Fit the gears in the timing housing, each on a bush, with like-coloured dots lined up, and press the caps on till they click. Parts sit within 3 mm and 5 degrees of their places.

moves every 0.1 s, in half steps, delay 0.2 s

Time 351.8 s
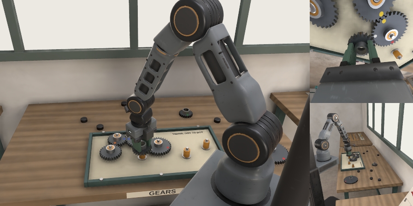C531 R490660444502599510576492565032e524537411

R501502502
R503500503
R507500504
R505500503495500503500
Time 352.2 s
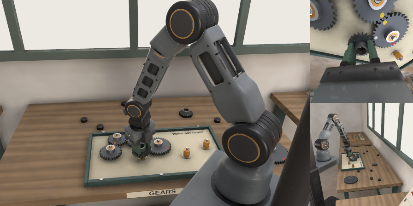C531 R491662444503599512576490564032e521538412

R504502501492500508500
R502504500491500510500
R500504500492500508500
R500502500495500505500
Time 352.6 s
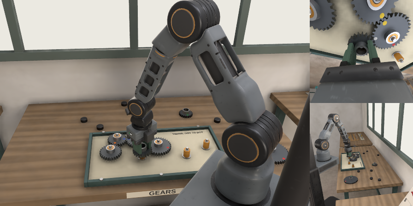C531 R491662445499600508576496565032e522538413

hold
hold
hold
R500506500
